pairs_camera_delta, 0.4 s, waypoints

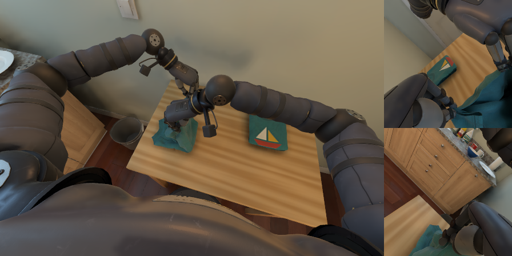R -54 4 507, -9 48 87, -99 -11 -4, 0, tips 9 56 118, 20 38 120, 3 59 130, -13 47 122, -28 49 109. L -12 -130 583, 10 52 85, -93 -26 27, 0, tips 15 -42 124, 22 -51 126, 3 -46 124, -13 -47 122, -28 -49 109. Camera 1430, 0 -49 -87

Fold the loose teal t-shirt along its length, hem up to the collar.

R: position x=+56 y=+15 z=-2 rotation rx=+0.1 ry=-2.3 rz=+2.9 thumb thumb_x=+10 thumb_y=+25 thumb_z=-16 index index_x=-2 index_y=-11 index_z=-6 middle middle_x=+2 middle_y=-22 middle_z=-11 ring ring_x=+0 ring_y=+0 ring_z=+0 little little_x=+0 little_y=+0 little_z=+0 | L: position x=+56 y=+14 z=-2 rotation rx=+1.7 ry=-4.8 rz=+1.1 thumb thumb_x=+6 thumb_y=-39 thumb_z=-24 index index_x=-5 index_y=+27 index_z=-14 middle middle_x=+2 middle_y=+9 middle_z=-6 ring ring_x=+0 ring_y=-1 ring_z=+0 little little_x=+0 little_y=-1 little_z=+0
